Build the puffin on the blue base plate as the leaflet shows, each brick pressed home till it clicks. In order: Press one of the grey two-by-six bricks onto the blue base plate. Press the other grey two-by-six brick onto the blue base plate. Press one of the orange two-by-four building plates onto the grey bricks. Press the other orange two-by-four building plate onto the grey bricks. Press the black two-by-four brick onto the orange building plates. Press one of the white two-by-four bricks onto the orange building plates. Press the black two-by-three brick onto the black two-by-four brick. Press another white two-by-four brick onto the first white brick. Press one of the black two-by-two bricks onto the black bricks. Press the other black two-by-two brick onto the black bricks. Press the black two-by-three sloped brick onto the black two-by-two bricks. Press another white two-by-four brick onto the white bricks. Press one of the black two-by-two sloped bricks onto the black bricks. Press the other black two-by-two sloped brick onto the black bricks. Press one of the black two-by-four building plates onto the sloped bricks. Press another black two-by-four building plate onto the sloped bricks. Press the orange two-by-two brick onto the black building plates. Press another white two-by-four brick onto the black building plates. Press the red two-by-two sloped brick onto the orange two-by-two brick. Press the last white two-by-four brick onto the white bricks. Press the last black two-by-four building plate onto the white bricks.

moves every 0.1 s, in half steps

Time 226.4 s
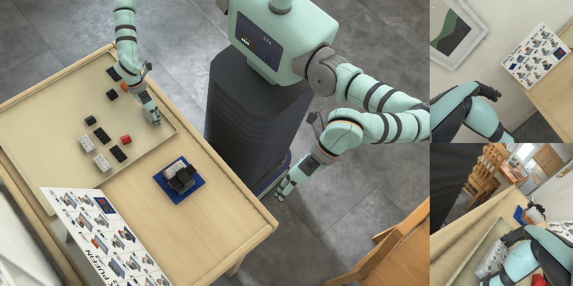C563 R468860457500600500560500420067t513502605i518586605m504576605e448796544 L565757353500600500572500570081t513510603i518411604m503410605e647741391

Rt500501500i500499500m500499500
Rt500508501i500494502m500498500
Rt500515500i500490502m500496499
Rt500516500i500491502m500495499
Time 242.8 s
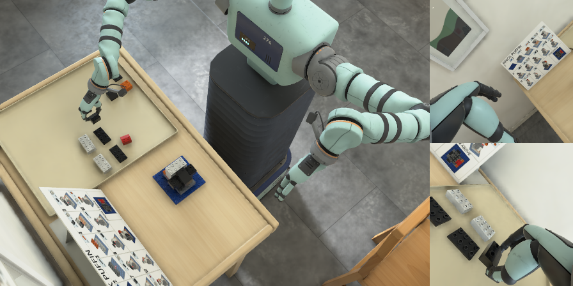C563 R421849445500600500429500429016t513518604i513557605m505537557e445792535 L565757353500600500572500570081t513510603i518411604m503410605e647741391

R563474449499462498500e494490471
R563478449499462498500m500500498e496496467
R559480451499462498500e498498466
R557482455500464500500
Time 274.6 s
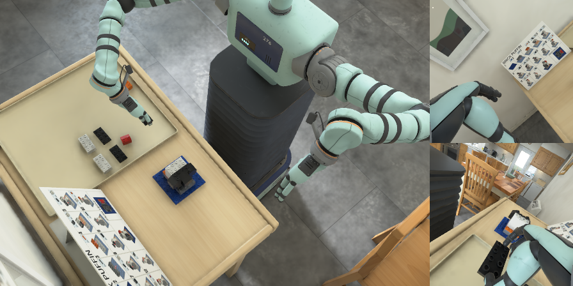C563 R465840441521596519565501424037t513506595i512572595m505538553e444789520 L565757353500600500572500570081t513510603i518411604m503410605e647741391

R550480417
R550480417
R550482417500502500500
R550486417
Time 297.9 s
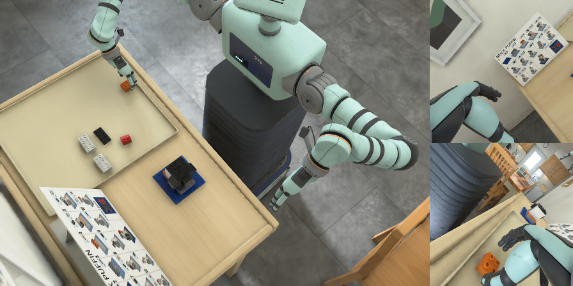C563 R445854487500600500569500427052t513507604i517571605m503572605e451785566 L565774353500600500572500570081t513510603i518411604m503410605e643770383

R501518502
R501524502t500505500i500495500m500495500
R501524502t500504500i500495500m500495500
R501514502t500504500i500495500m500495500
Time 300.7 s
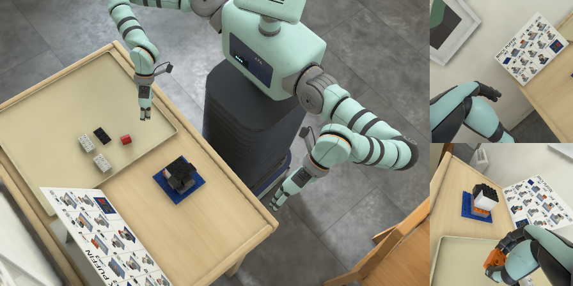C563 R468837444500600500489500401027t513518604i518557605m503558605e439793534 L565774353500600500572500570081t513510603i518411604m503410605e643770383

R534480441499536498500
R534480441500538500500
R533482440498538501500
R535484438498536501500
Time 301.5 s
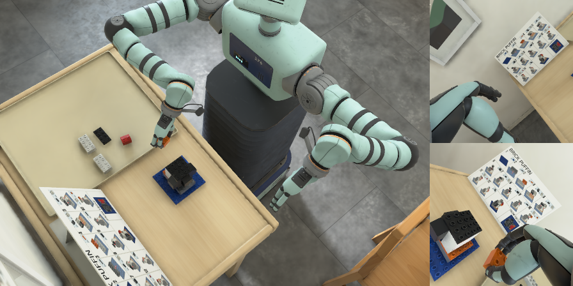C563 R484831414500600500438500422027t513518604i518557605m503558605e447787487 L565775353500600500572500570081t513510603i518411604m503410605e643770383

R535500436497530499500
R529510449497524499500
R519516470498514501500
R509518488
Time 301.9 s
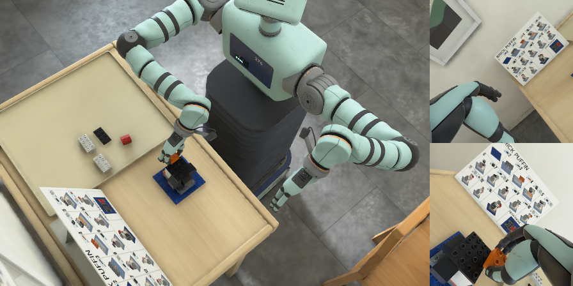C563 R490833402499600500425499434027t513518604i518557605m503558605e457785473 L565775353500600500572500570081t513510603i518411604m503410605e643770383

R502512499
R500502504499500498500
R500498504
hold
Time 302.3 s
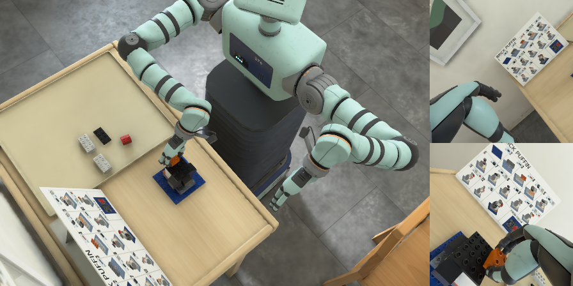C563 R490835402499600500424499435027t513518604i518557605m503558605e457786472 L565774353500600500572500570081t513510603i518411604m503410605e643770383

hold
hold
hold
R499496506
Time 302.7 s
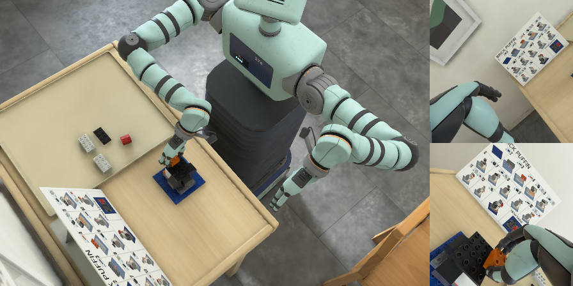C563 R490835402499600500424499435027t513518604i518557605m503558605e457786472 L565775353500600500572500570081t513510603i518411604m503410605e643770383

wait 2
R499498503
hold
R499500503
R502504503503502501500
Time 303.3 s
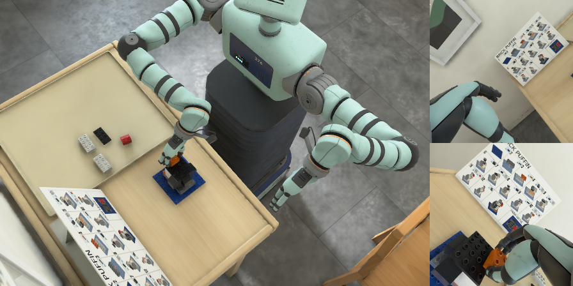C563 R490835402499600500424499435027t513518604i518557605m503558605e457787473 L565775353500600500572500570081t513510603i518411604m503410605e643770383

R502506503
R501506502
R499504503
hold
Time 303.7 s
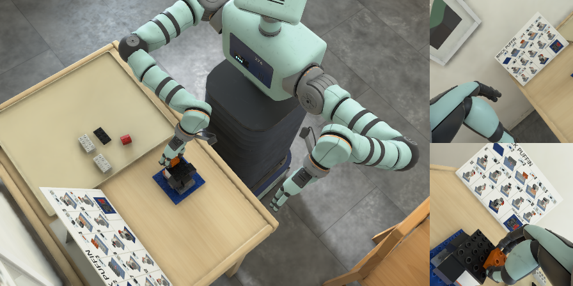C563 R490837402499600501424500435027t513518604i518557605m503558605e458787472 L565774353500600500572500570081t513510603i518411604m503410605e643770383

hold
R499496503
R499492503
R499494503
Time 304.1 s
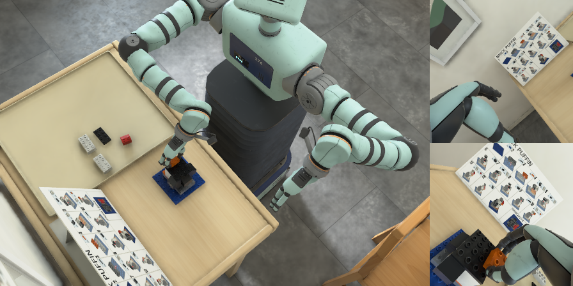C563 R490837402499600501424500435027t513518604i518557605m503558605e458787472 L565775353500600500572500570081t513510603i518411604m503410605e643770383

R499496503
R499500503
R499502503
hold
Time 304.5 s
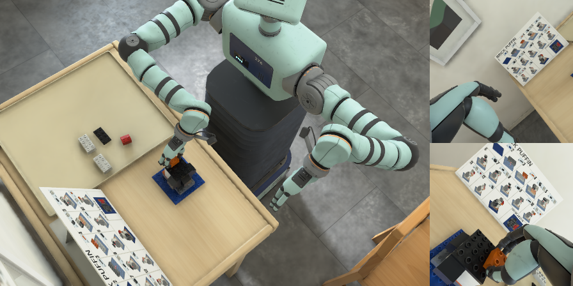C563 R490837402499600501424500435027t513518604i518557605m503558605e458787472 L565774353500600500572500570081t513510603i518411604m503410605e643770383

hold
R499506503t502520494i499487496m501492497
R499510503t504530489i499480493m501489495
R499512503t504533487i499479492m501488495
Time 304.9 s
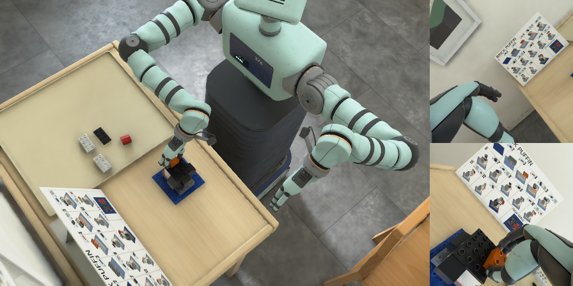C563 R490838402499600501424500435026t513518604i518557605m504557605e458788472 L565775353500600500572500570081t513510603i518411604m503410605e643770383

R500510504i499479492
R500510504t504533487
R499510503m500488496
R499504503
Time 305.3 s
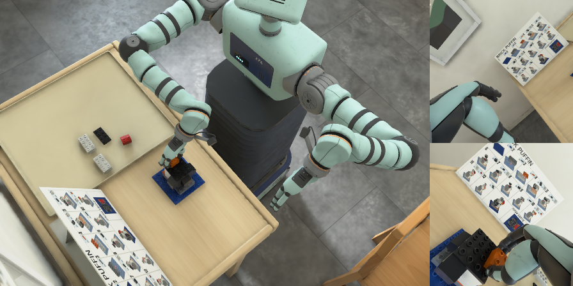C563 R490838402499600501424500435025t513519604i516557605m504557605e458788472 L565775353500600500572500570081t513510603i518411604m503410605e643770383

R499500503
hold
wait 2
R499500503t502518495i500489497m500494498
R499498503t500499500i500499500m500499500
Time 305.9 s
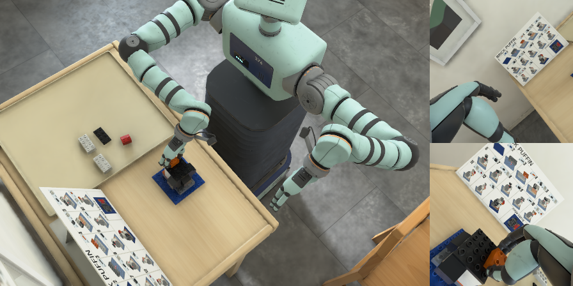C563 R490838402499600501424500435026t513519604i516557605m504557605e458788472 L565774353500600500572500570081t513510603i518411604m503410605e643770383

Ri500501500m500501500
R500498504t500499500i500502500m500502500
R500496504t500499500i500502500m500502500
R500492504t500498500i500502500m500503500
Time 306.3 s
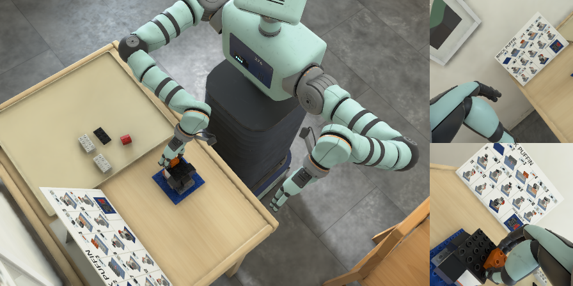C563 R490838402499600501424500435031t513516604i516559605m504560605e458788472 L565775353500600500572500570081t513510603i518411604m503410605e643770383

R499484503t500492500i500508500m500508500
R499474503t500494500i501508500
R500466504t500497500
R502466503
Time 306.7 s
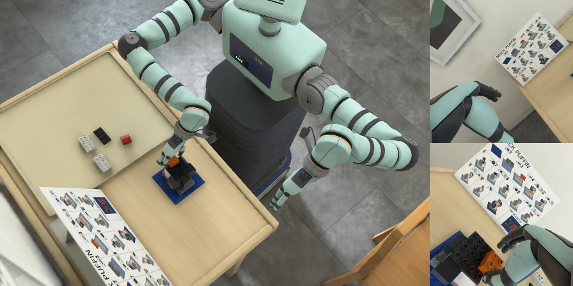C563 R490833402499600501424500435044t512510604i517567605m503567605e457784472 L565774353500600500572500570081t513510603i518411604m503410605e643770383

R501472502
R499478503
hold
R499494503
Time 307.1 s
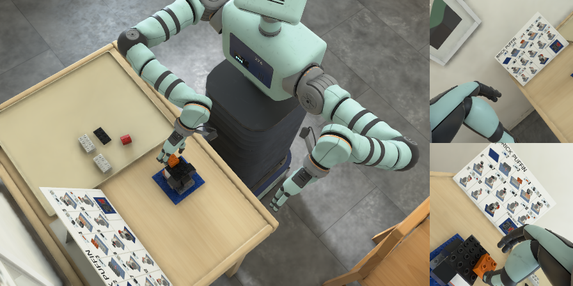C563 R490829402499600501424500435045t512511604i517568605m503567605e458781472 L565775353500600500572500570081t513510603i518411604m503410605e643770383

hold
hold
R486498508501494502500t500498500i500502500m500502500
R468498513500486500500t500493500i500508500m500508500
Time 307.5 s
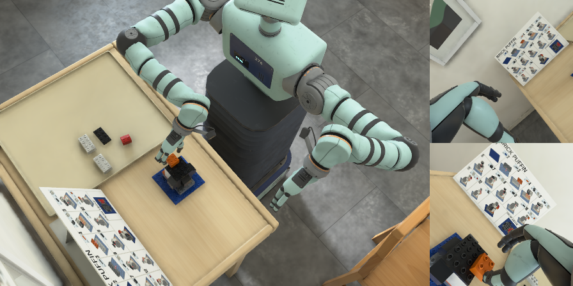C563 R488829402498600501426500433047t512510604i517569605m503569605e457782473 L565775353500600500572500570081t513510603i518411604m503410605e643770383

R449498520500478500500t500487500i500513500m500513500e461536550
R434498527500470500500t500484500i500513501m500517500
R431498526499466498500m500512500
R435500524500466500500i500506499
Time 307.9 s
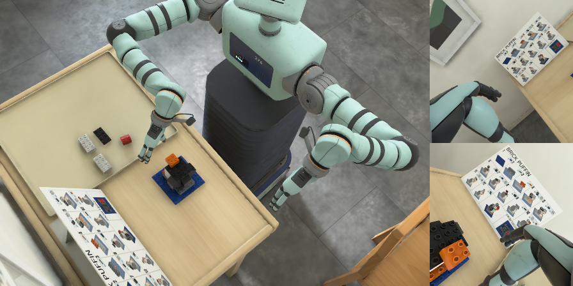C563 R474829407499600501444500417079t512493604i517584606m503586605e447789487 L565774353500600500572500570081t513510603i518411604m503410605e643770383

R439500523498466501500
R441500522500464500500
R443502521500464500500
R444508520499464498500
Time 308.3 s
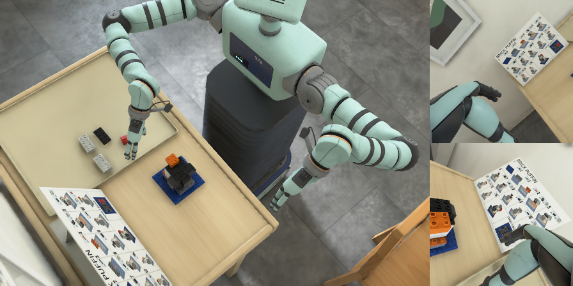C563 R461830411499600501468500405080t512493604i517583606m503586605e442794501 L565775353500600500572500570081t513510603i518411604m503410605e643770383

R445512522500464500500
R445514522500466500500
R449516520500466500500
R449518520498464501500
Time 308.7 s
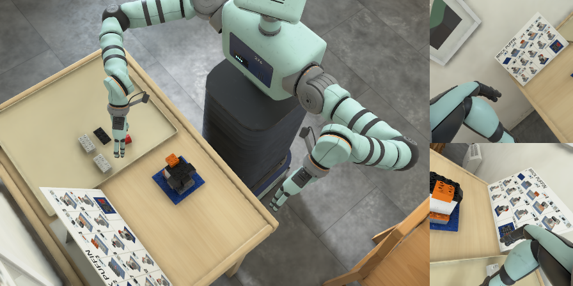C563 R449834415499600500495500400080t512493604i517583606m503586605e440799510 L565774353500600500572500570081t513510603i518411604m503410605e643770383

R448518518498464501500
R446518519500464500500
R447520521500464500500
R447520521500464500500
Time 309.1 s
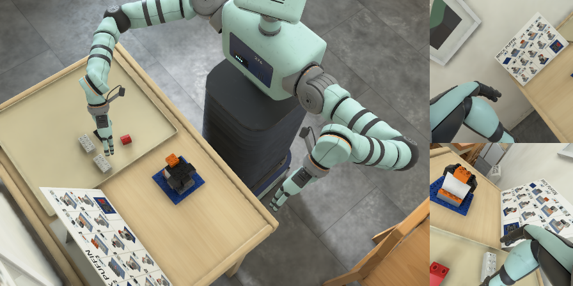C563 R437839419500600500523500403080t512493604i517583606m503586605e440803513 L565774353500600500572500570081t513510603i518411604m503410605e643770383

R445520522500464500500
R444520520500464500500
R440524521501466502500
R438528522501466502500
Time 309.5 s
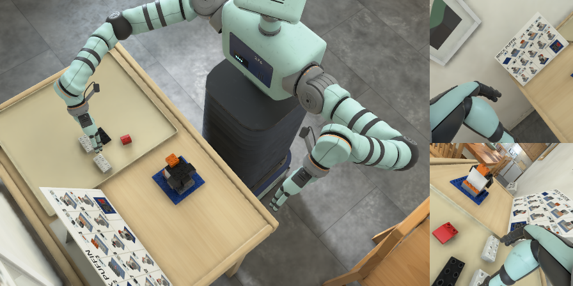C563 R423845423500600500548500412080t512493604i517583606m503586605e442805509 L565774353500600500572500570081t513510603i518411604m503410605e643770383

R447534521501468502500
R458538516499476503500
R477532509499486503500
R493522507
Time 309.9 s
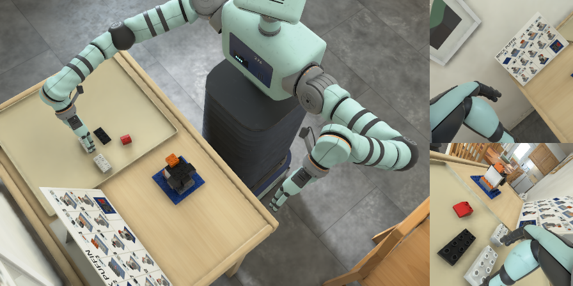C563 R416853426501600499561499421080t512493604i517583606m503586605e444807500 L565774353500600500572500570081t513510603i518411604m503410605e643770383

R499510506501500502500
hold
R501498502
hold
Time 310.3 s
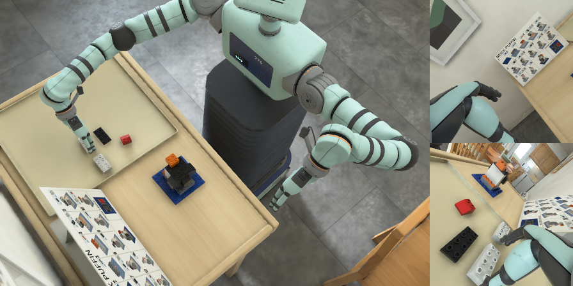C563 R416854426500600500561500421080t512493604i517583606m503586605e445807499 L565774353500600500572500570081t513510603i518411604m503410605e643770383

hold
R504508502t500504500i501502499m500498500
R504520502t500506500i501500499m500495500
R502524503i500500499
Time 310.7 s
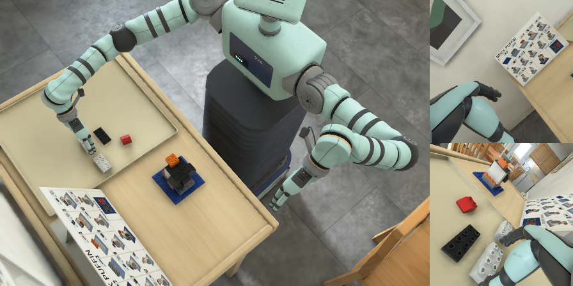C563 R416857426500600500561500421072t513497604i518581607m503583605e445809499 L565774353500600500572500570081t513510603i518411604m503410605e643770383

R502522503t500505500i500501499m500495500
R501514502t500505500i500502499m500495500
R501506502t500506500i500503498m500495500
Rt500506500i500508498m500495500
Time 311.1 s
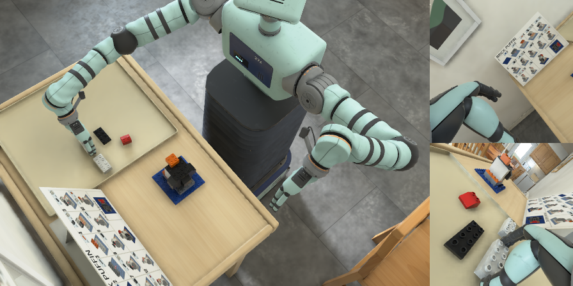C563 R416860426500600500561500421064t513503604i517579607m504577605e446810498 L565774353500600500572500570081t513510603i518411604m503410605e643770383

Rt500501500m500495500
Rt500502500m500499500
Rt500508501i500498501m500498500
Rt501515500i500492502m500496500
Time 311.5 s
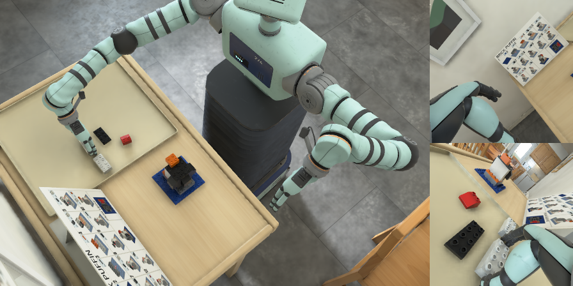C563 R416860426500600500561500421064t513505605i517584606m503577605e446810498 L565774353500600500572500570081t513510603i518411604m503410605e643770383

Rt501518499i500490502m500494499
Rt500515499m500492499
Rt500515499i500494501m500489499
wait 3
R502480503
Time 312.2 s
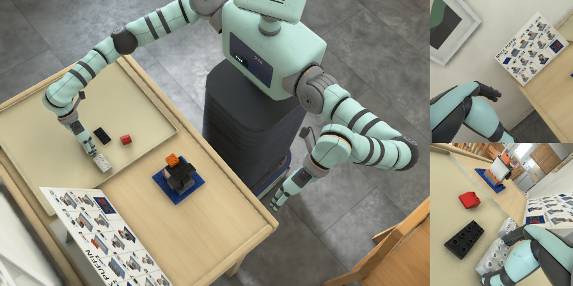C563 R416860426500600500561500421059t513507605i517580607m503578605e446810498 L565774353500600500572500570081t513510603i518411604m503410605e643770383

R504462502500502500500
R518444496500514500500
R539432490500524500500
R557440486500530500500t499515499
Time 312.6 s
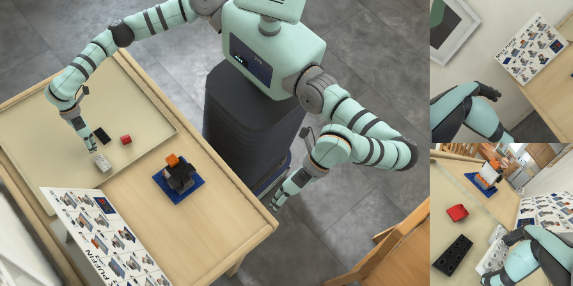C563 R420849424499600500553501415059t513507605i517580607m503578605e443808505 L565774353500600500572500570081t513510603i518411604m503410605e643770383

R567454480499536498500
R571462477499538498500
R568468477499536498500
R566470478499536498500
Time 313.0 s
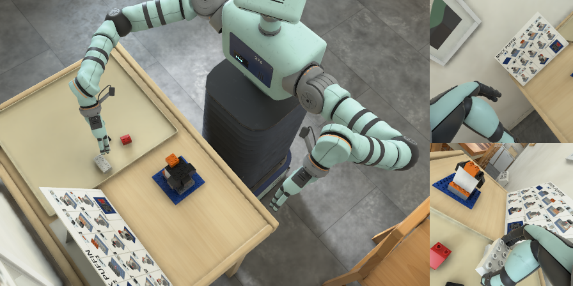C563 R435841419499600500527501404059t513507605i517579607m503578605e441805512 L565774353500600500572500570081t513510603i518411604m503410605e643770383

R565470479499536498500
R563470480499536498500
R561470481499538498500
R561472481497538499500
